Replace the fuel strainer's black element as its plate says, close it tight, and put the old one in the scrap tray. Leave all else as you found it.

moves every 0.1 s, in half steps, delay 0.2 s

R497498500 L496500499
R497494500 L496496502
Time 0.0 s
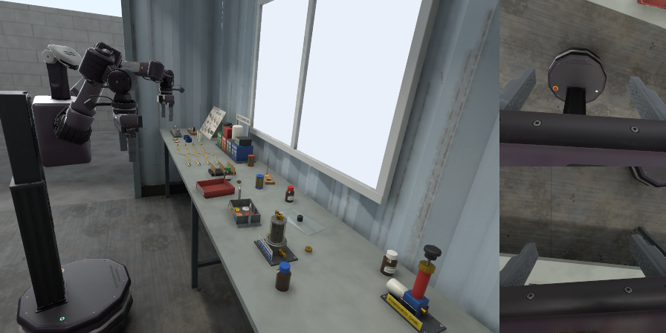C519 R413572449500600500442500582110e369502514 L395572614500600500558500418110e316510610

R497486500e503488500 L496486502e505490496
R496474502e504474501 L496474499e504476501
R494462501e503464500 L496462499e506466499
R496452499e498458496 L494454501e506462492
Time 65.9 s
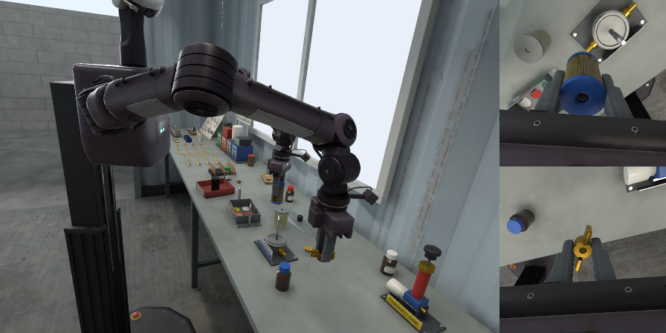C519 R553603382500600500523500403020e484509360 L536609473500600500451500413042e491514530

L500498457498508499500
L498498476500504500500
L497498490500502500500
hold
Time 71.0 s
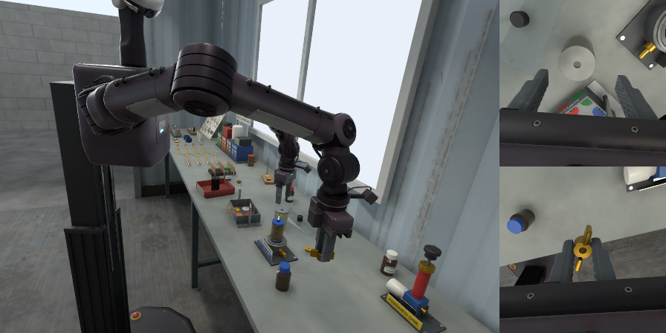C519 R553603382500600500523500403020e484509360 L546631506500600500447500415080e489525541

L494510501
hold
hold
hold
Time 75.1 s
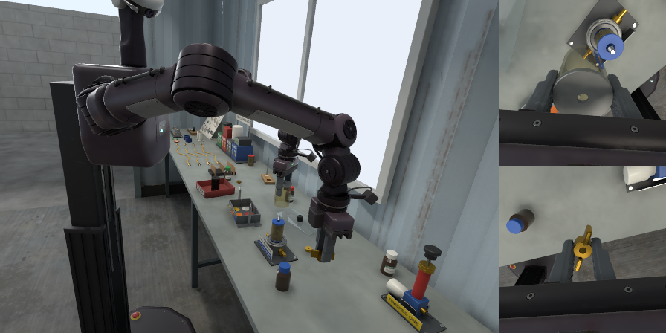C519 R553603382500600500523500403020e484509360 L539607469500600500446500416057e492514525

L491498478e502502477
L495498496
hold
hold
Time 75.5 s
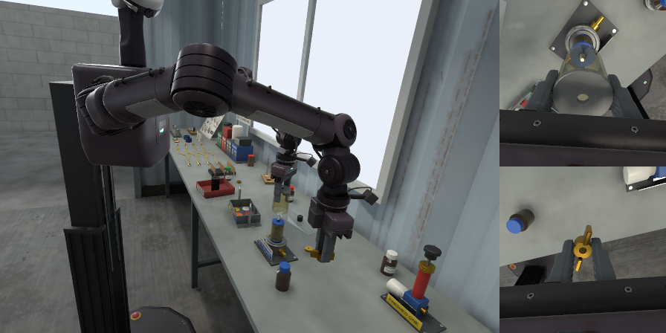C519 R552603382500600500523500403020e484509360 L537607464500600500447500415057e492513520

L498512503
L496524502
L496526502
L498524503
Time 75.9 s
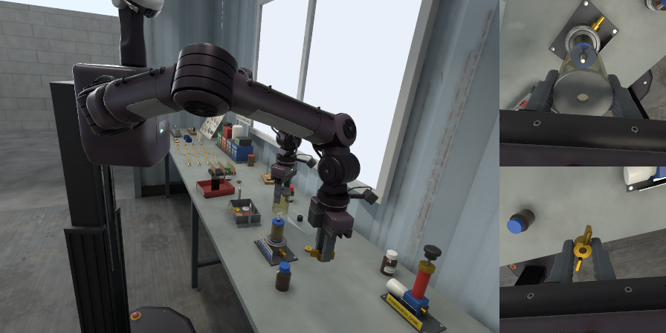C519 R553603382500600500523500403020e484509360 L537610465500600500447500415057e493515519

L498526503
L496528502
L496530502
L498532503
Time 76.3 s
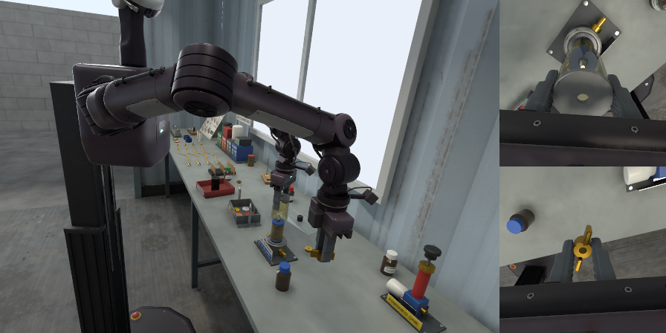C519 R553603382500600500523500403020e484509360 L537616465500600500446500416057e494518519

L498542503
L498550503
L496552502e503530482
L497546500e504526481
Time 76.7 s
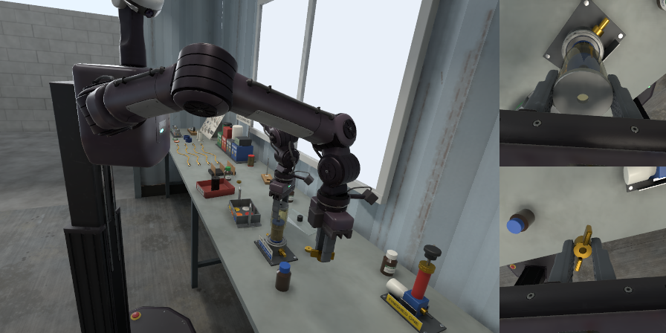C519 R553603382500600500523500403020e484509360 L538626465500600500447500415057e494525517

L499534502
L496526502
L496520502
L496520502
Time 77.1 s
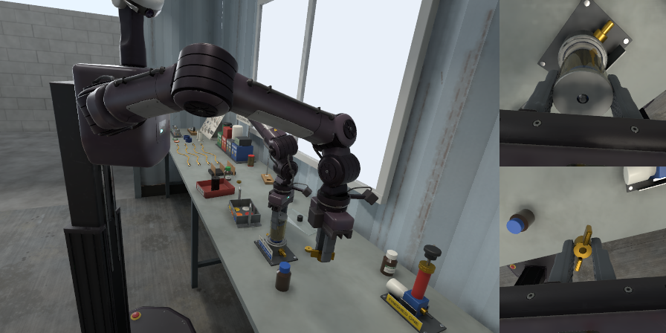C519 R553603382500600500523500403020e484509360 L538634464500600500447500415057e494529515

L498510503
hold
hold
L498502503500500500523
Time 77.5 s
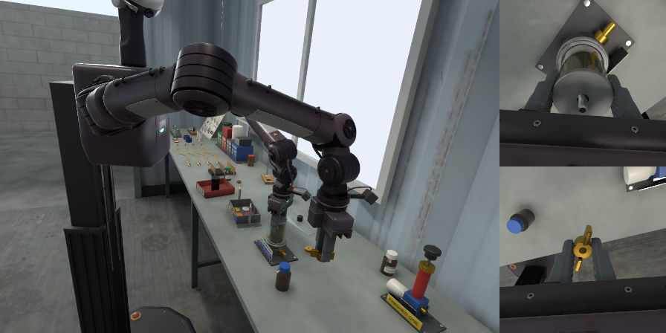C519 R552603382500600500523500403020e484509360 L538637464500600500446500416057e494531514

hold
hold
hold
hold
L496498502
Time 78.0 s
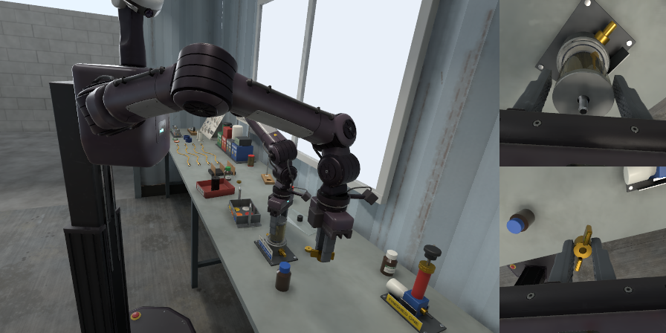C519 R553603382500600500523500403020e484509360 L538638465500600500446500416080e494531514

L496486502
L496464502
R496498509 L496442502
R494500525 L498424503
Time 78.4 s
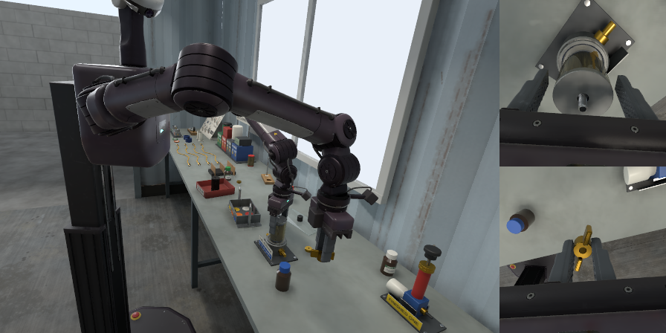C519 R553603382500600500523500403020e484509360 L538632465500600500447500415080e494529515

R488502549 L493418512e496448519
R484504571 L484418531
R481506588 L472430554500500500500
R480506600 L464452575
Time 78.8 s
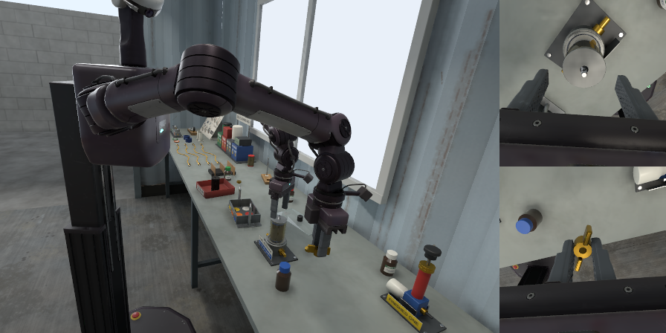C519 R551604391500600500523500403020e486509363 L536617467500600500446500416080e493518522

R480506603 L458470589
R479508602 L456482595e468480583
R478506599 L455486594
R480506597 L454488591
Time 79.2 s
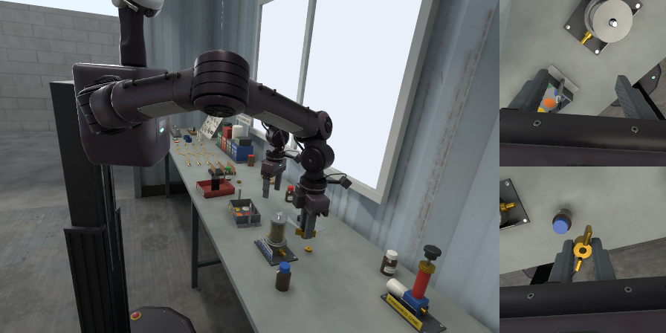C519 R547606414500600500523500403020e491511371 L528609486500600500446500416080e487512542

R481506598e524506565 L455490594
R480508600e523508572 L456490595
R478508599e520514573 L455488594
R480508597e516516575 L456488592
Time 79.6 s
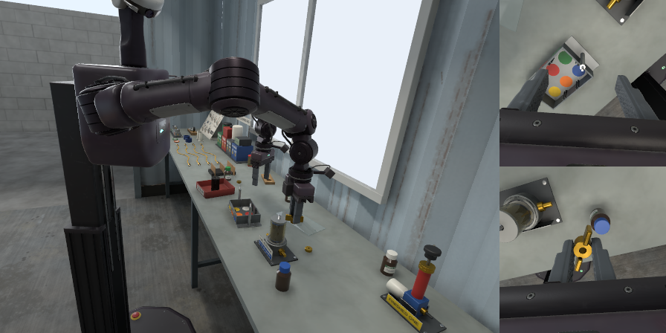C519 R543608436500600500523500403020e496512384 L518607506500600500446500416080e475510561

R481510596e512518577 L457488588
R482514591e509520582 L459490582
R484522575 L465492566
R488528549 L476494545
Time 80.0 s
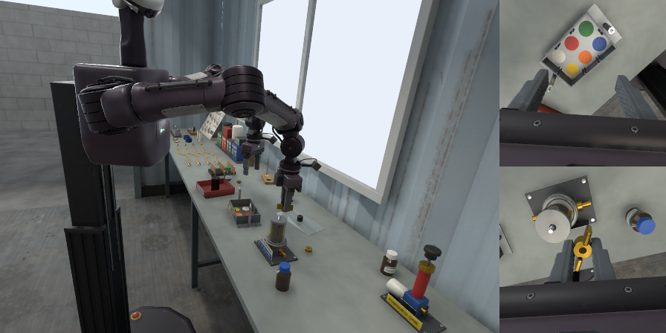C519 R539611458500600499523499403020e498515401 L509605526500600499446500416080e458511575

R494524521 L488496523
R498510503 L496496505
L498496496
hold
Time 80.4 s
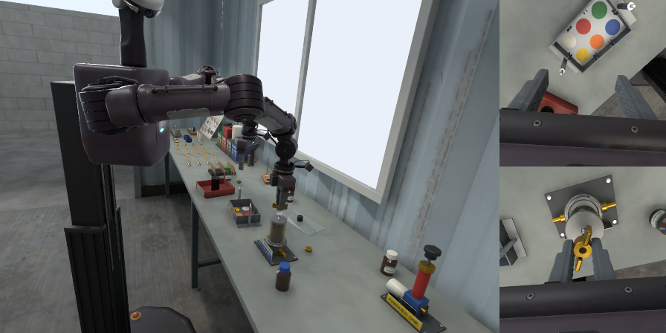C519 R538616465500600500523500403020e498519407 L506604533500600500446500416080e452513579

hold
hold
hold
R499498494 L498498496
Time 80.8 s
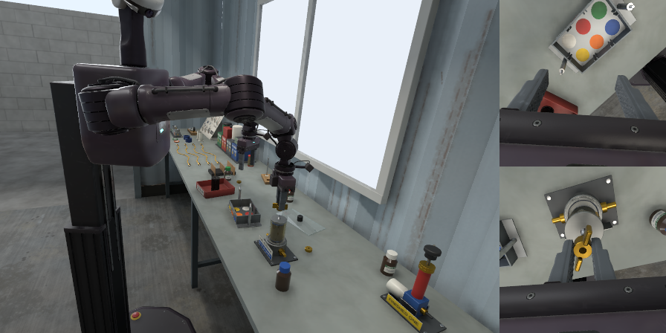C519 R537616465500600500523500403020e498519407 L506604533500600500446500416080e452513579

hold
hold
hold
R497498498
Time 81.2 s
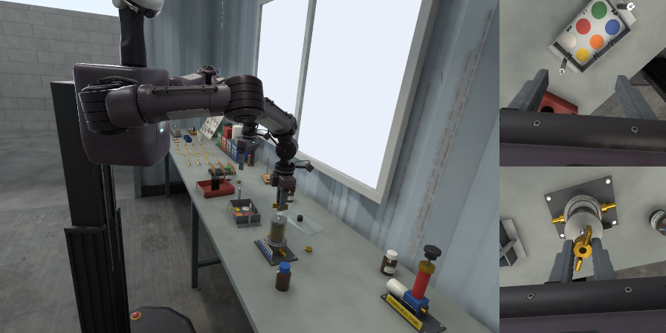C519 R538616465500600500523500403020e498519407 L506604533500600500446500416080e452513579

R497500498
R498514496
R498526496
R498526496
R498520496
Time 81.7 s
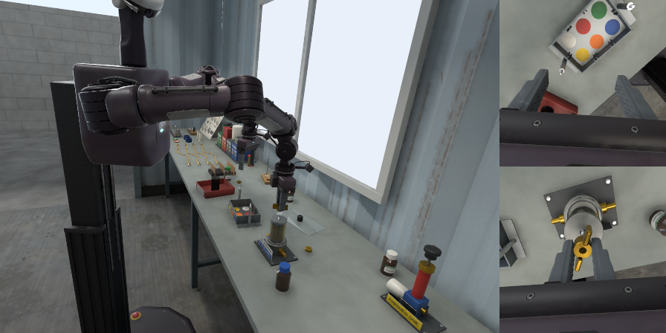C519 R538618465500600500523500403020e499521407 L506604533500600500446500416080e452513579

R495518496
R497516498
R497508498
hold
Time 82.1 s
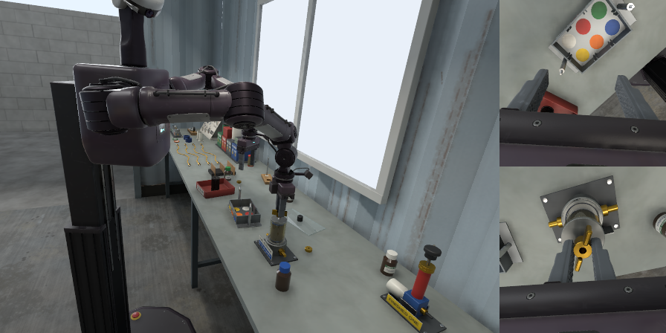C519 R538623465500600500523500403020e499524408 L506604533500600500446500416080e452513579

hold
R497502498502546501500
R497502498502594501500
R497502498500608500500
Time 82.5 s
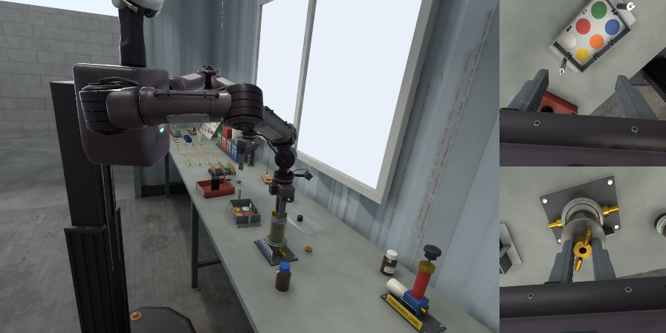C519 R538624465500600500509500400020e499525408 L506604533500600500446500416080e452513579

R497502498500610500500e500522503
R497502498501610498500e500506503
R497502498501610498500e500502503
R497502498500610500500e500500507 Le504502498
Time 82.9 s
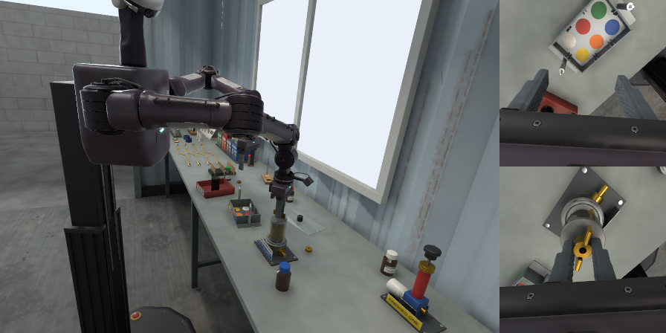C519 R538624464500600500441500419020e499529406 L506604533500600500446500416080e453513579

R497502498502602501538
R497502498500564500500
R497502498500524500500
hold
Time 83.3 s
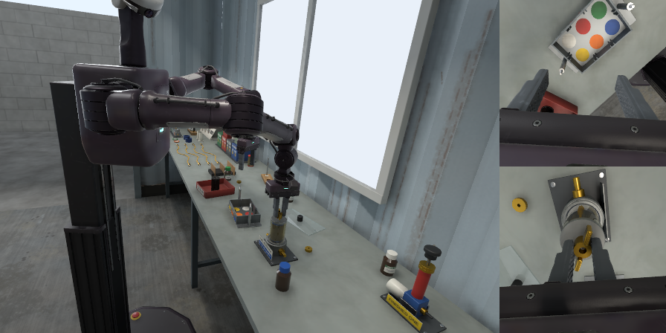C519 R538624464500600500402500482020e499530406 L506604533500600500446500416080e452513579

hold
hold
R497498498
hold
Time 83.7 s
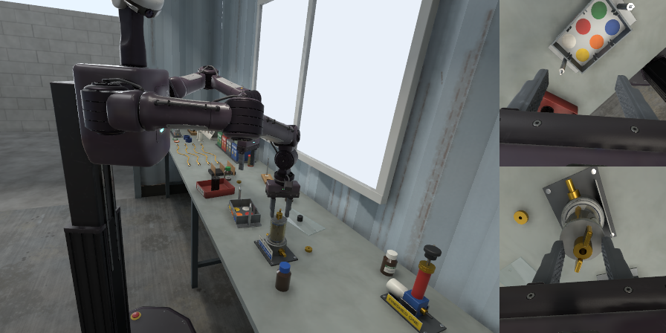C519 R538624465500600500401500487057e499530406 L506604533500600500446500416080e452513579

R495498496
R488496489500498500500e499492494
R482496481e501482486
R482496471501496498500e500478473
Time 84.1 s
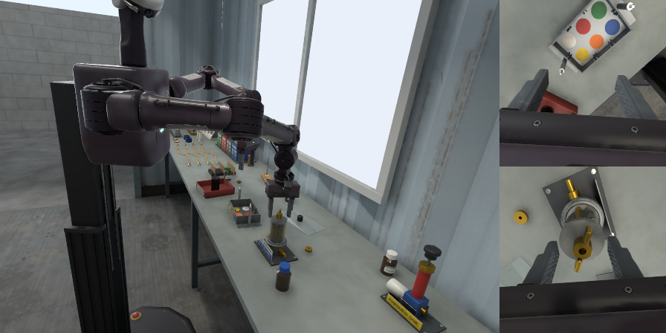C519 R537624464500600500401500487058e499529405 L506604533500600500446500416080e452513579

R482498464500494500500e501484468
R475498466500494500500
R466500475500494500500
R463500490500492500500
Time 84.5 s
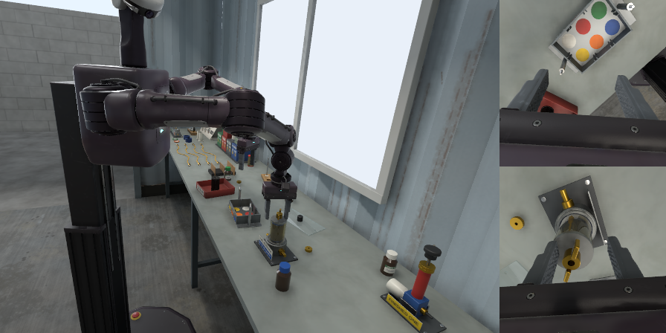C519 R533624457500600500401500483058e499525397 L506604533500600500446500416080e452513579

R461498506500492500500
R463498522500492500500
R471500536500492500500
R483500542502492501500
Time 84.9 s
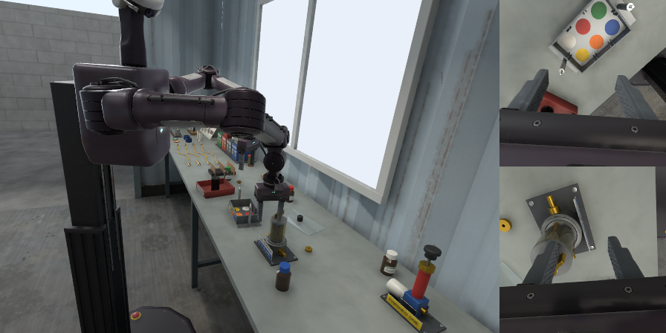C519 R526624457500600500402500478058e499525395 L506604533500600500446500416080e452513579

R499500544502492501500
R515498536500492500500
R529498524500492500500
R537498508500492500500
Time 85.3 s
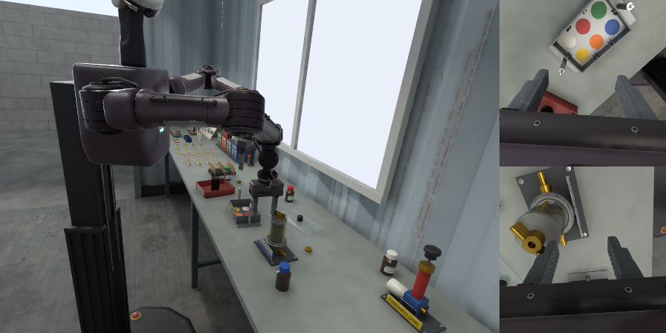C519 R524624466500600500404500472058e499526404 L506604533500600500446500416080e452513579

R539500492501492498500
R536500472501492498500
R531498458501494498500e500492483
R517498450500494500500e501488476 Le505498496
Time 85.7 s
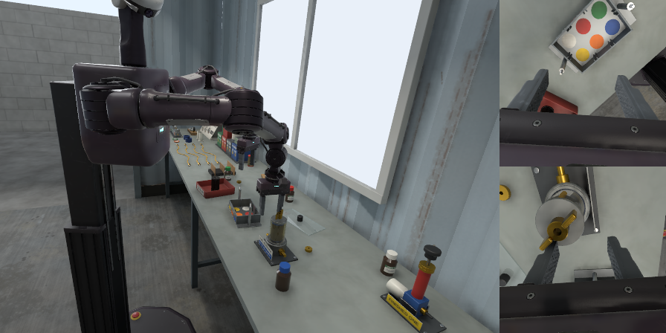C519 R532624468500600500406500467057e499526407 L506604533500600500446500416080e453513579

R502498447500494500500
R486500452500494500500
R473500462500492500500
R463498480500492500500
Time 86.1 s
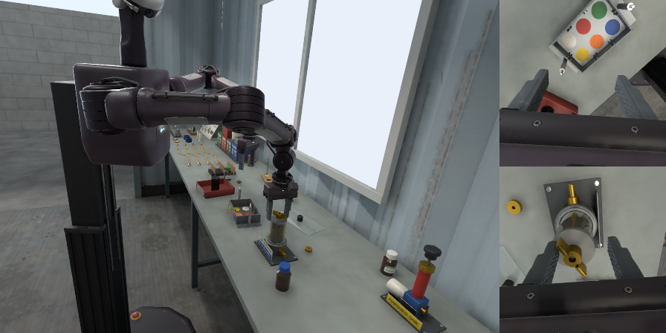C519 R535624457500600500408500461058e499524398 L506604533500600500446500416080e453512579

R456500495500492500500
R458500513500492500500
R464498528500494500500
R476498539500494500500
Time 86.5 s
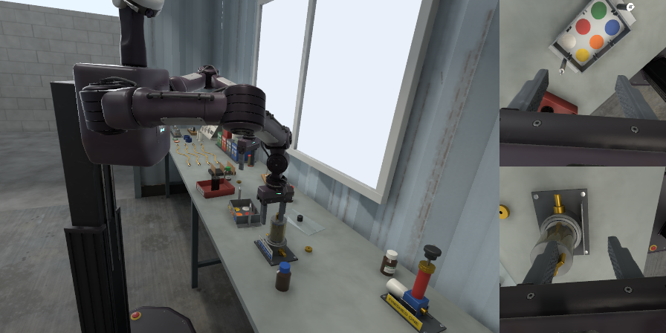C519 R527624455500600500410500456058e499523394 L506604533500600500446500416080e452513579

R488500543500492500500
R504500541500492500500
R519498532502492501500
R532498517502492501500
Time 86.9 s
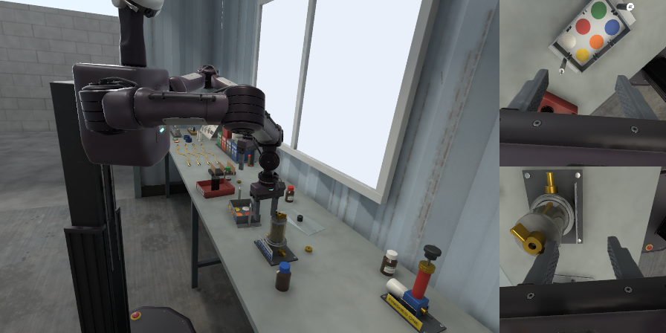C519 R524625463500600500412500452057e499524402 L506604533500600500446500416080e452513579

R539498502501492498500
R541498486501492498500
R539498472500492500500
R529498462500494500500
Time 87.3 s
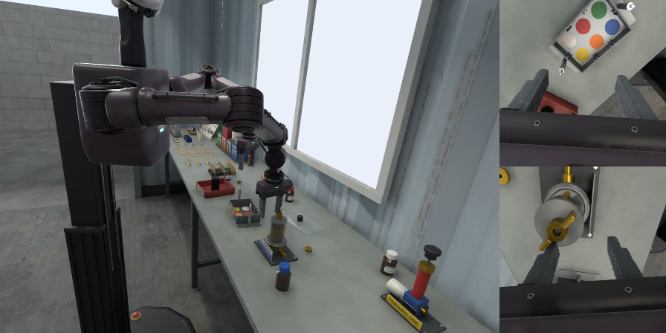C519 R532625466500600500416500446057e499525406 L506604533500600500446500416080e453513579

R517498460500496497500
R508500473 L498498496
R500500487
R496498495500500500500
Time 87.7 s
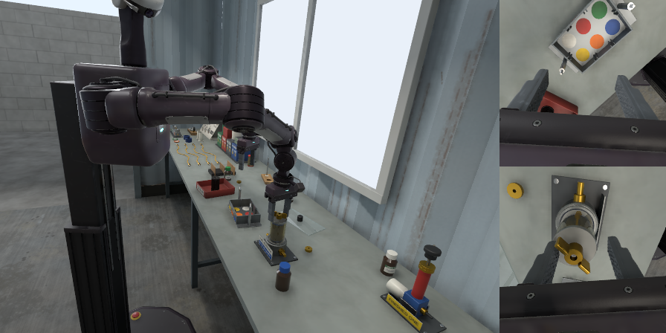C519 R537625459500600500418500442058e499524403 L506604533500600500446500416080e453513579

R496498499
R495498496
R495498484500498500500
R491498468500496500500
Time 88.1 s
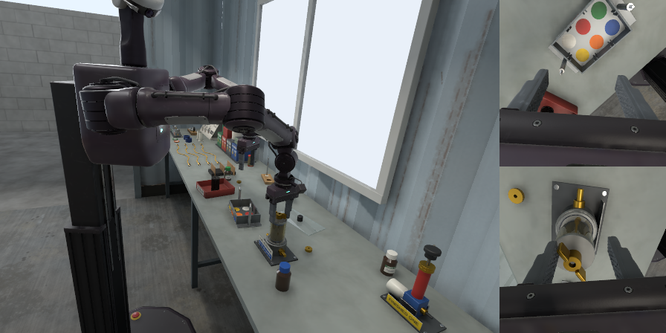C519 R537625459500600500418500442058e499524402 L506604533500600500446500416080e452513579

R481500466500494500500
R470500470500492500500
R461500486500492500500
R456498502500492500500
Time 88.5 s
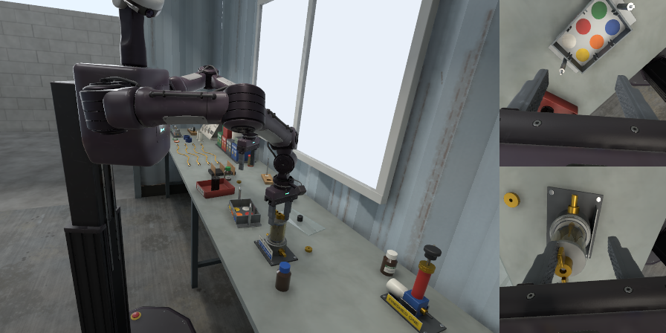C519 R535625454500600500420500439058e499523395 L506604533500600500446500416080e453513579

R458498519500492500500
R466498532500494500500
R477500540502492501500
R492500541502492501500
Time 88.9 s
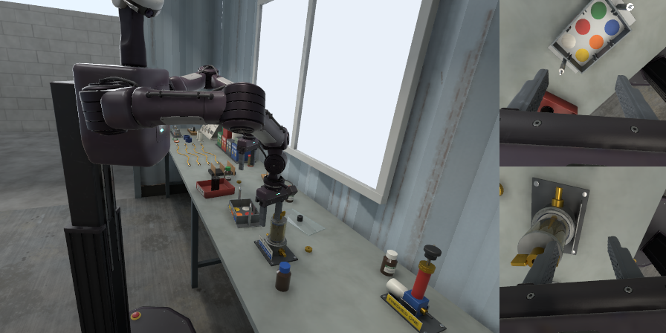C519 R526625456500600500424500435058e499523395 L506604533500600500446500416080e452513579

R511498536500492500500
R525498526500492500500
R536498512500492500500
R542498497501492498500
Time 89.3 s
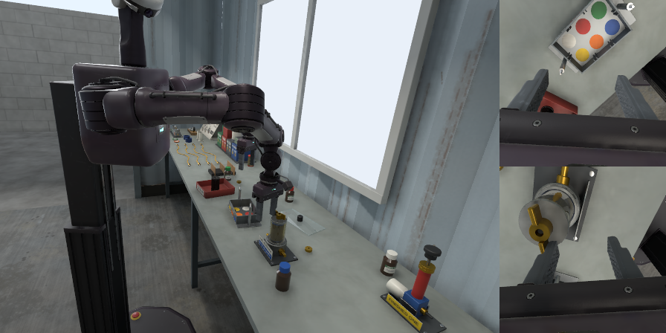C519 R527625464500600500428500431057e499524403 L506604533500600500446500416080e453513579

R542500481501492498500
R538500466500494500500
R528500456500494500500
R513498450501494498500
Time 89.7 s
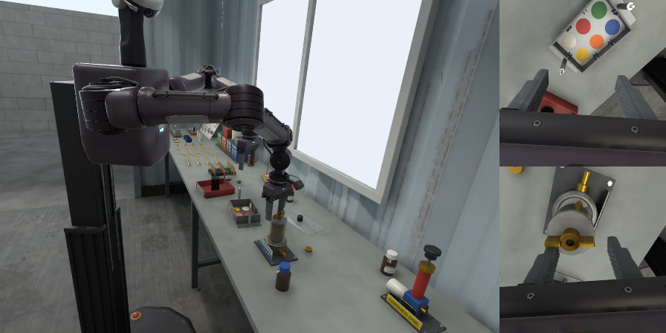C519 R535625463500600500432500426058e499524405 L506604533500600500446500416080e453513579

R494498455501492498500e499488464
R478498463500492500500e498486473
R464498475498494499500
R454500491500494500500
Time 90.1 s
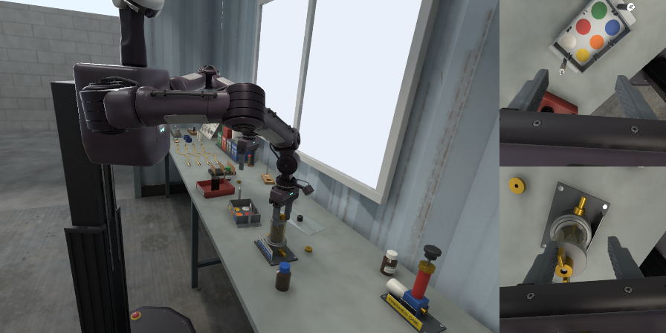C519 R537625453500600500437500422058e499521397 L506604533500600500446500416080e452513579

R454500508500492500500
R459500522500492500500
R469498532499492502500
R482498541499492502500
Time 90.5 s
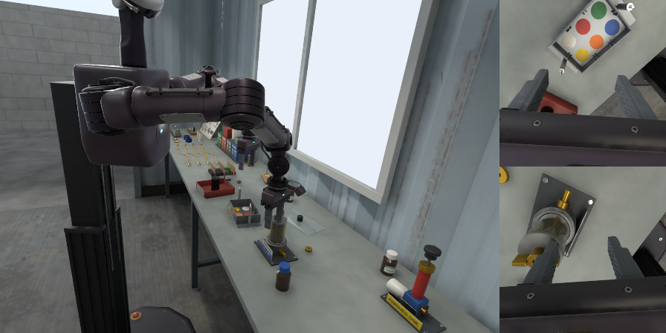C519 R529625453501600500441500420058e499521394 L506604533500600500446500416080e452513579

R500500540502492501500
R515500534503492500500
R532498521501492498500
R540498510500492500500
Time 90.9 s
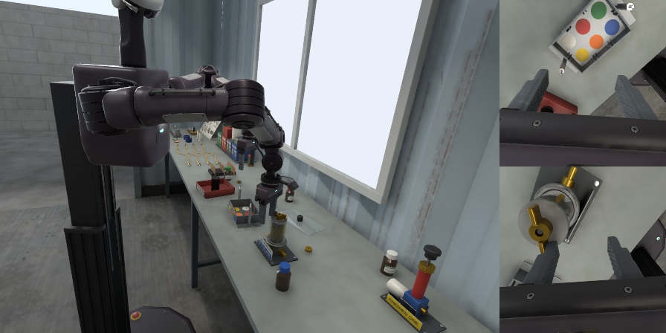C519 R527625461500600500445500416057e499522402 L506604533500600500446500416080e452513579

R535498496500494500500
R526498489501496498500
R521498498
R516498509
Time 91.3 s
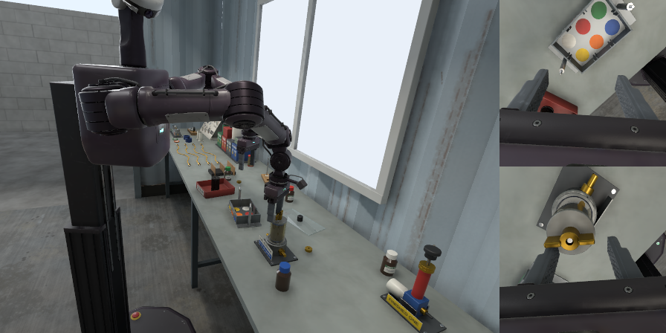C519 R535625463499600500450499413058e499522406 L506604533500600500446500416080e452513579

R504500511
hold
hold
R498498496500500500476
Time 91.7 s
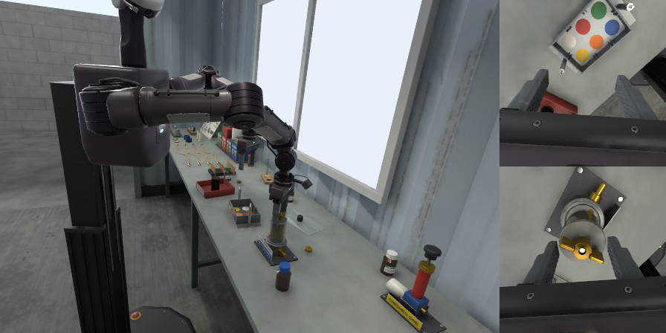C519 R538625465500600500450500413058e499523409 L506604533500600500446500416080e452513579

R498498496
hold
hold
hold
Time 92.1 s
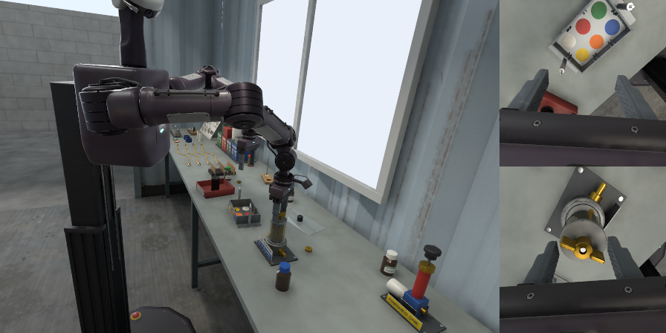C519 R538625465500600500450500413058e499523409 L506604533500600500446500416080e452513579

hold
R497498498500506500500
R497498498500544500500
R497498498500584500500
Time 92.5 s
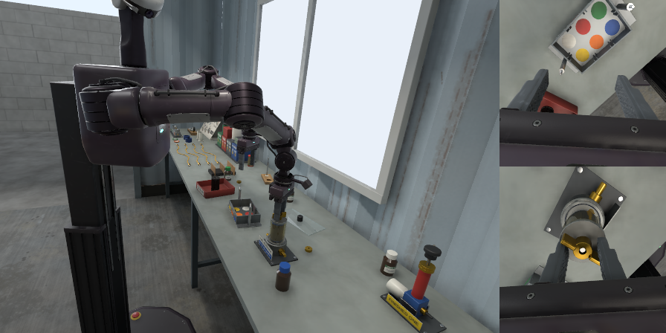C519 R538625465500600500450500414034e499523409 L506604533500600500446500416080e452513579

R497498498500600500500e505524496
R497498498500598500500
R497498498500584500500
R497498498500570500500
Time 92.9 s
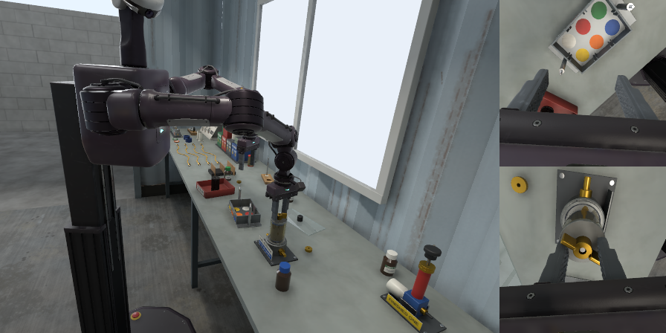C519 R538625465500600500409500458035e499528407 L506604533500600500446500416080e452513579

R498500496500554500500e496504505
R498500496500540500500
R498498496500526500500e501496508
hold
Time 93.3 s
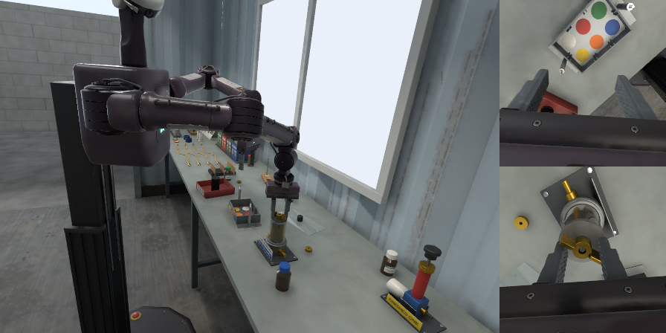C519 R538625465500600500400500501037e499530407 L506604533500600500446500416080e452513579

R498498496500510500507
hold
hold
hold
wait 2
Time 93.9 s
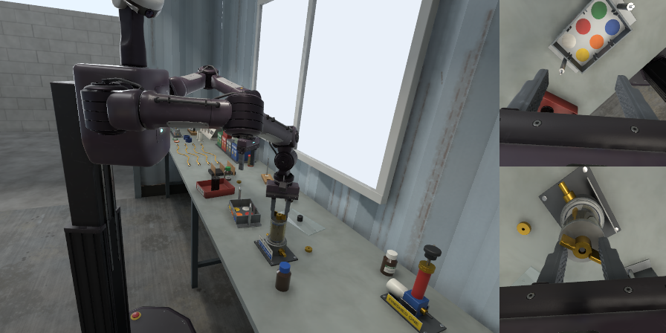C519 R537625465500600500400500506037e499529407 L506604533500600500446500416080e452513579

R498498496500510500521
hold
hold
R497500500
R497488500
